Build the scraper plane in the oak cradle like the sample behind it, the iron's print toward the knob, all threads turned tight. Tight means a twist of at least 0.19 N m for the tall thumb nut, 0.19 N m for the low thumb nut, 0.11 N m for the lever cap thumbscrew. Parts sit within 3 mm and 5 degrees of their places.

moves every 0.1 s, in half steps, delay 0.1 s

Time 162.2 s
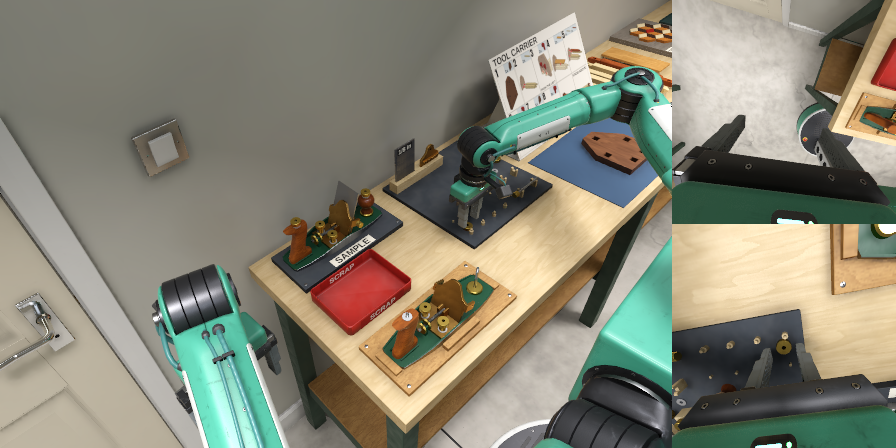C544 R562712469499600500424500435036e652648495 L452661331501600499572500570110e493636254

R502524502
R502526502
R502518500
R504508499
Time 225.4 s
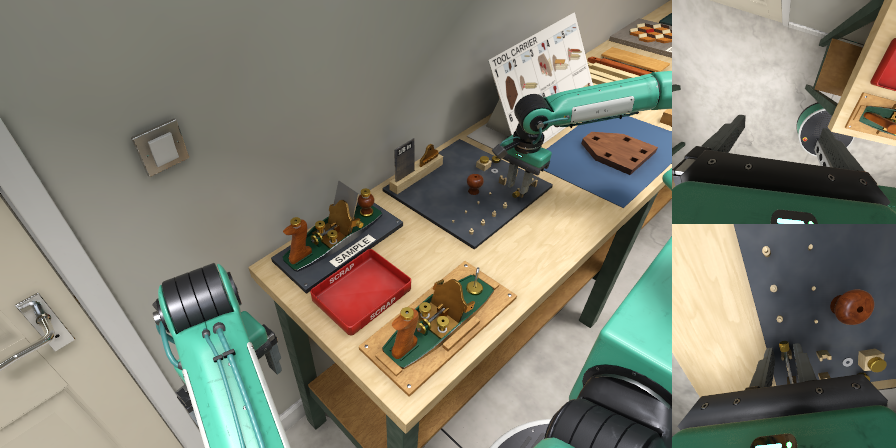C544 R598710494500600501435499576028e691643490 L453661332501600499572500570110e493635254

hold
hold
R500498498
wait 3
R502508498e494496501
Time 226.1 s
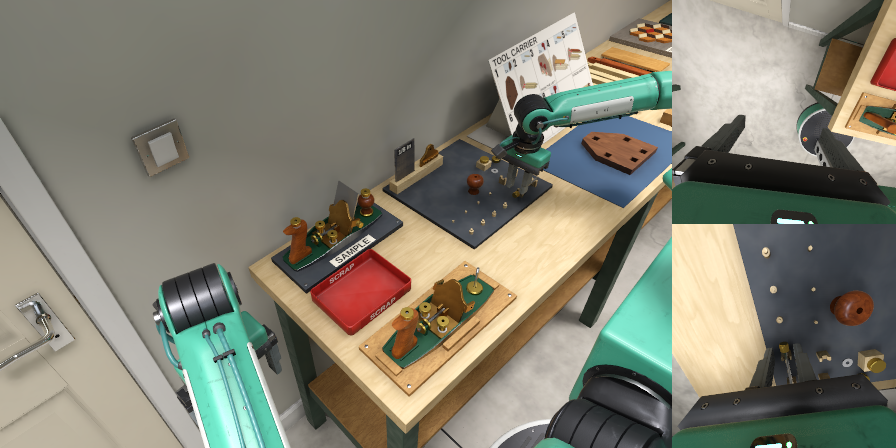C544 R597710494500600501435499576028e691643490 L453661332501600499572500570110e493635254

R499520496e490496502
R499526496
R502526498
R502520500
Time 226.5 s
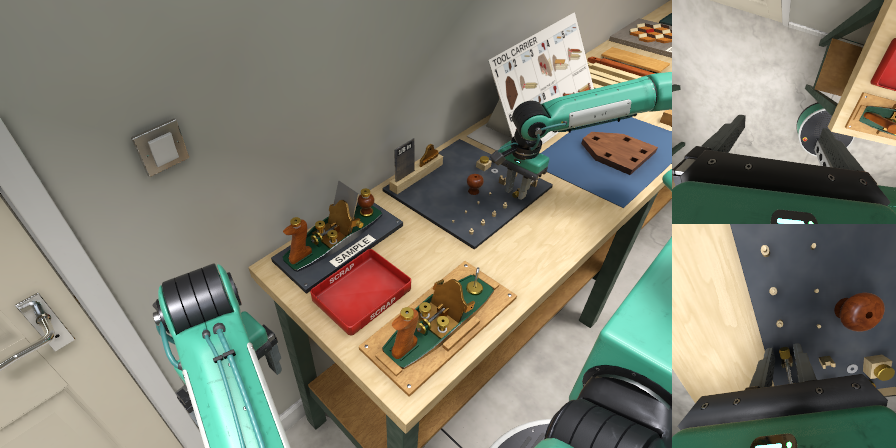C544 R597714493500600501435499576028e690643490 L453661332501600499572500570110e493635254

R502512500
R502506500
hold
hold
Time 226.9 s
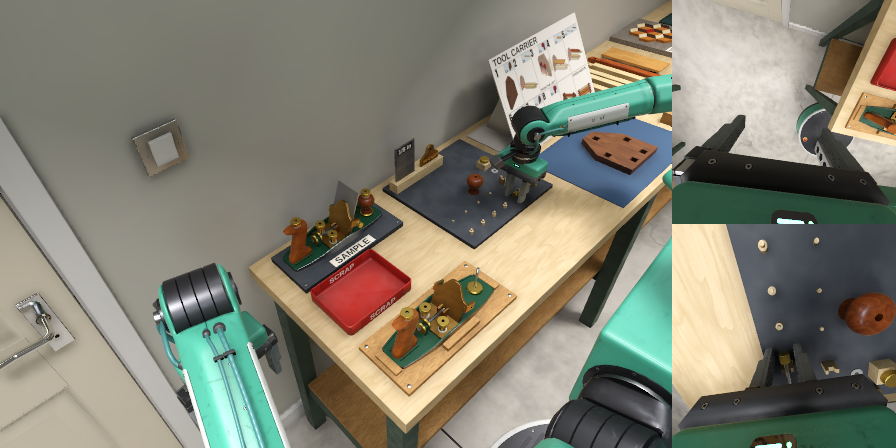C544 R597717493500600501435499576028e689644491 L453661332501600499572500570110e493635254

R502498500502500500472
hold
hold
hold
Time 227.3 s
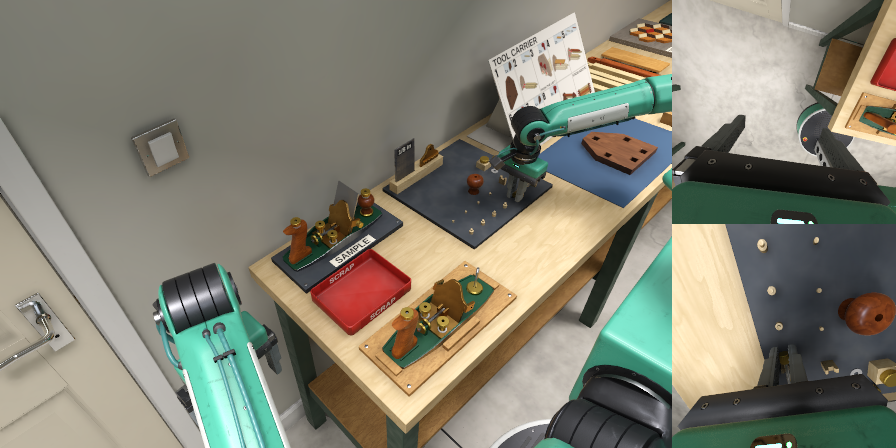C544 R597717493500600501435499576014e689644491 L453661332501600499572500570110e493635254

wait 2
R502486498
R502474498
R501466492
R499464482498498500500
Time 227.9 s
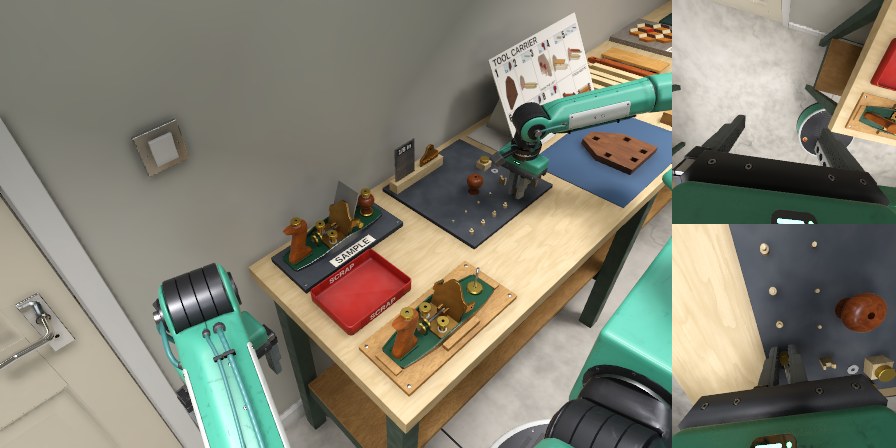C544 R597714493500600502435499576014e690643490 L453661332501600499572500570110e493635254

R493466461500492500500
R486472435500488500500
R479476414500476500500e466472502
R476478403500466500500
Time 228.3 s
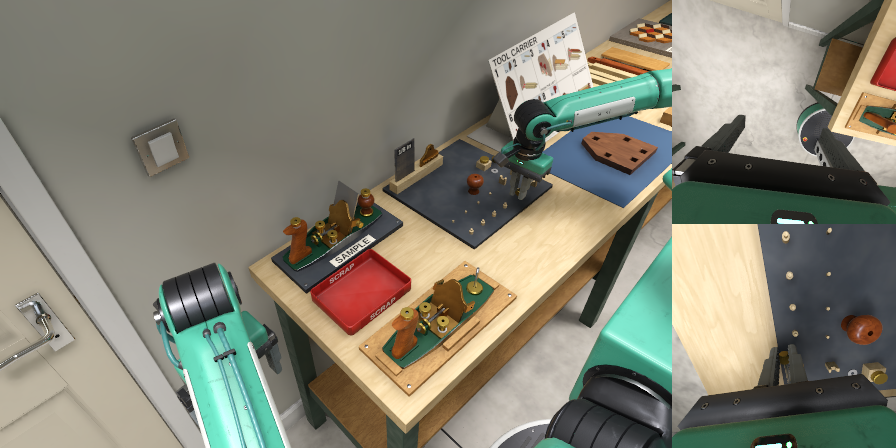C544 R594707483500600501430499571014e688641490 L453661332501600499572500570110e493635254

R476480399500458500500
R478484398498454500500
R476486399498454500500e438472503
R476486399500454500500e429468501
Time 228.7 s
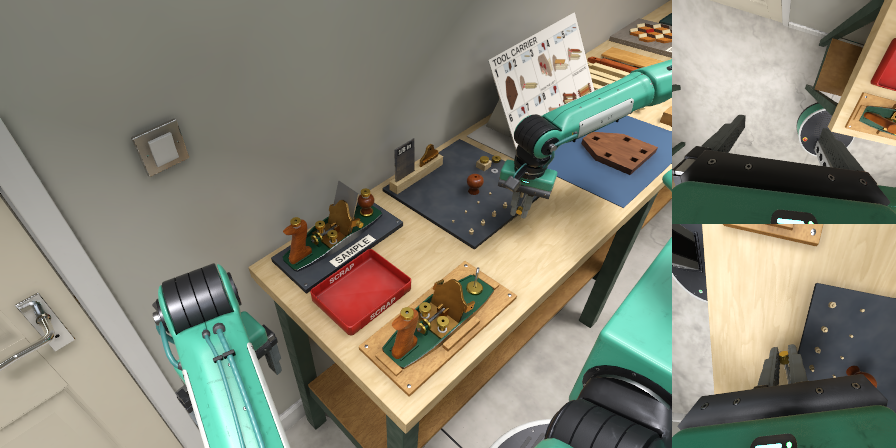C544 R588703458499600501409499541014e674633491 L453661332501600499572500570110e493635254

R476486399500452500500e420468496
R476488399498452500500e415472493
R476488399498454500500e411474490
R478488398500454500500e406474484
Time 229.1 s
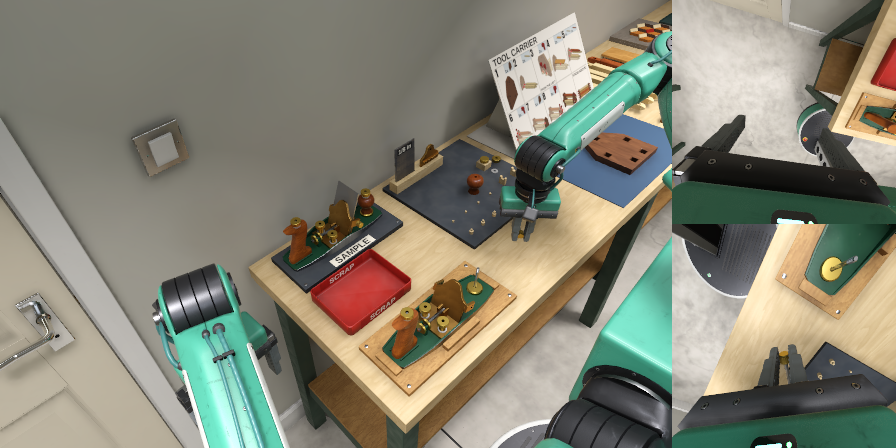C544 R583701438499600501401499511014e661627490 L452661331501600499572500570110e493635254

R478486398500454500500e403474479
R476486399498454500500e402478473
R476488399498454500500e399480467
R476490401500454500500e397484460
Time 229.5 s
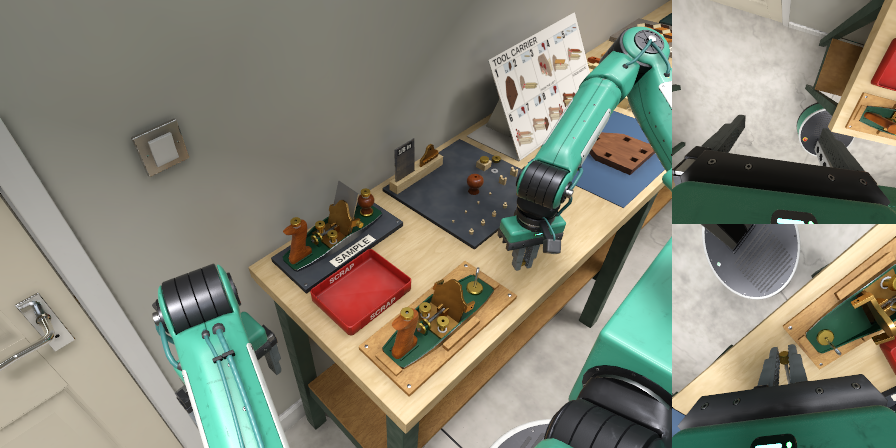C544 R577698413499600501404500471014e634620483 L452661331501600499572500570110e493635254

R476492401500454500500e396488454
R476498401500456500500e397492447
R477504405498462500500e402496442
R480514410498470502500
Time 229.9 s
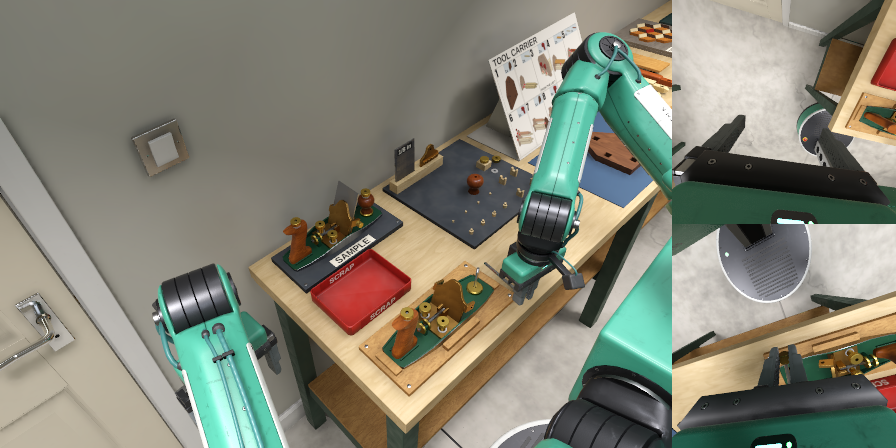C544 R571698391500600501419500442014e612617471 L452661331501600499572500570110e493635254

R486526431498482502500
R492536455500492500500
R496540478
R501542494
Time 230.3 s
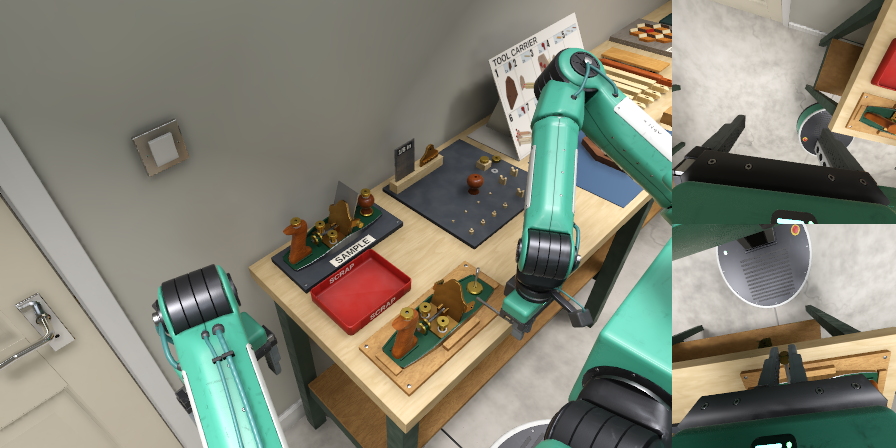C544 R569704380499600501424500435014e601619464 L452661331501600499572500570110e493635254

R504532499
R504518499
R502506500
hold
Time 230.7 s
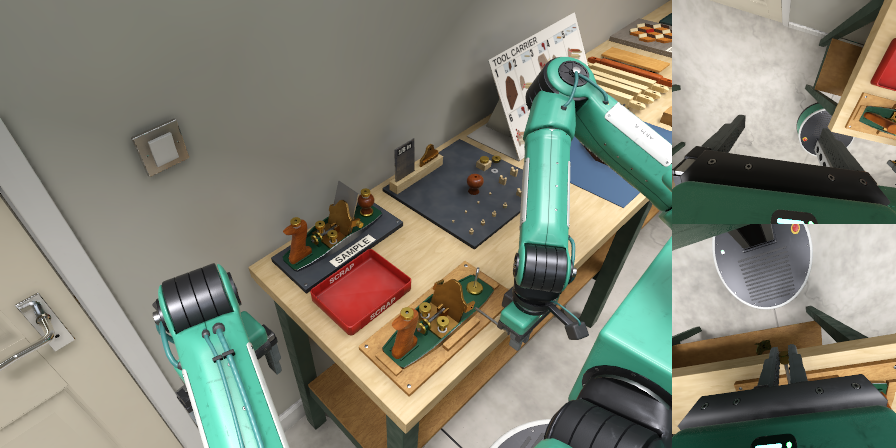C544 R569710380499600501424500435014e597623462 L452661332501600499572500570110e493635254

R502498502
hold
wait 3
R504500501
hold
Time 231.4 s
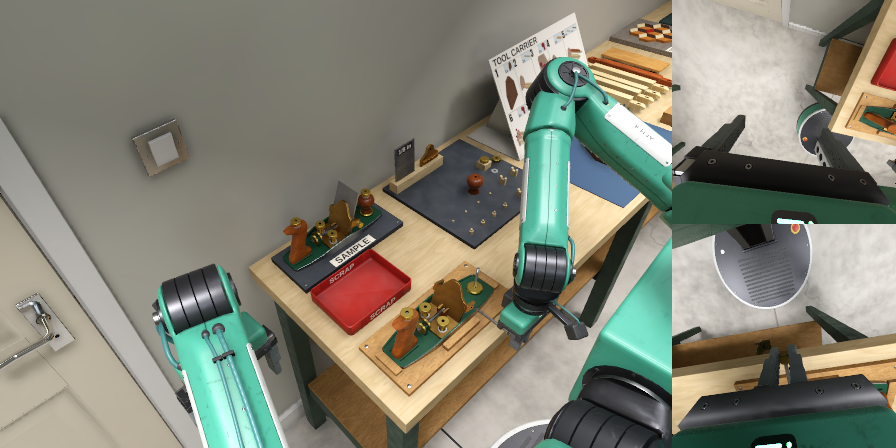C544 R569710380499600501424500435014e597623463 L452661331501600499572500570110e493635254

hold
R502498500
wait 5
R500498500500498502500
R496498503
R494498503
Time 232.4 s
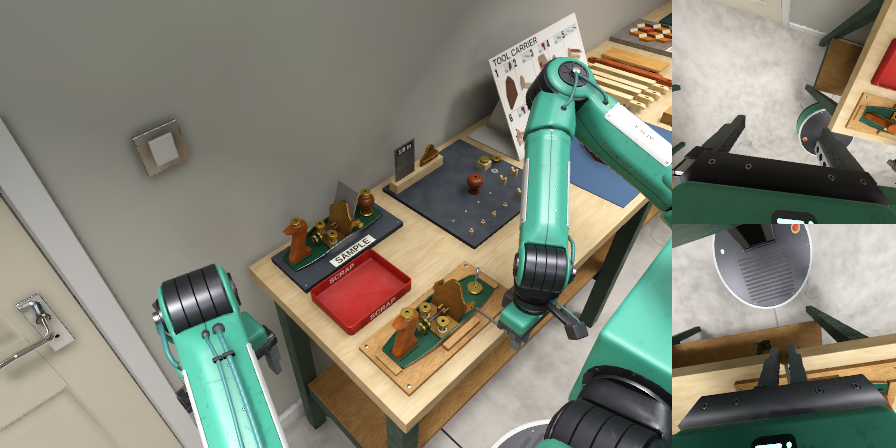C544 R569710380499600501424500434014e597623463 L452661332501600499572500570110e493635254

R495498505498500500500
R497498507
R497498509
hold
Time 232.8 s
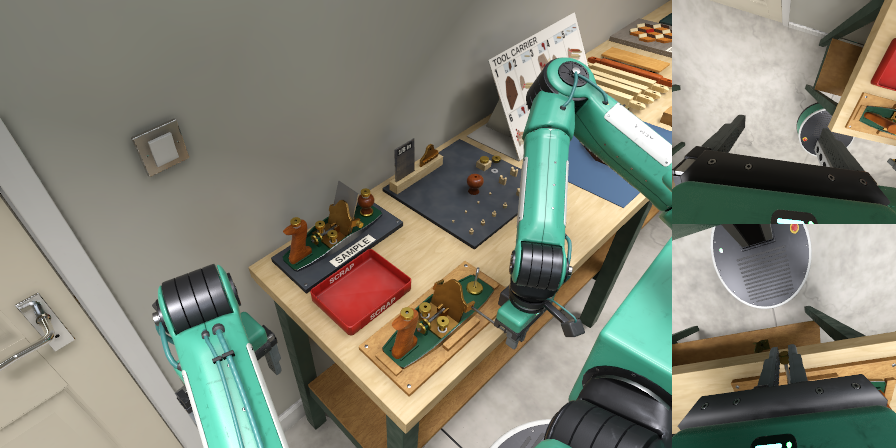C544 R567710381499600500425499434014e598624464 L453661331501600500572500570110e493635254

R495500507
hold
hold
R499498504
R502498500503500504500
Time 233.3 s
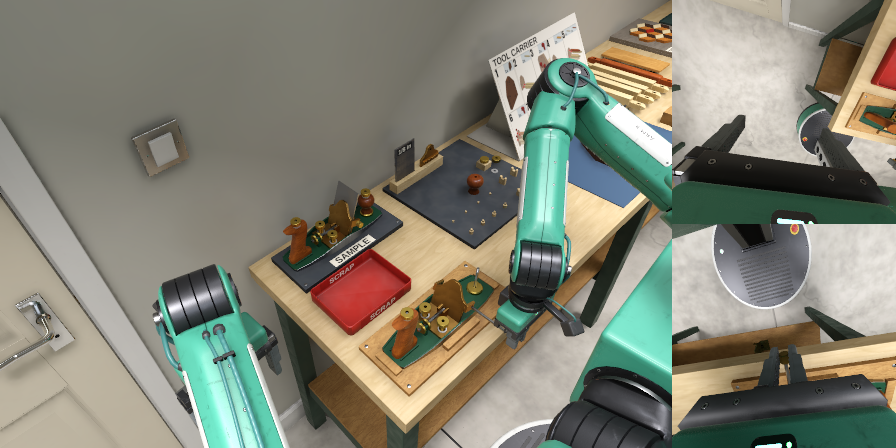C544 R567710381499600499425499434014e598624464 L453661331501600500572500570110e493635254

R506498497e498486488
R509498492
R509498492500500500500
hold
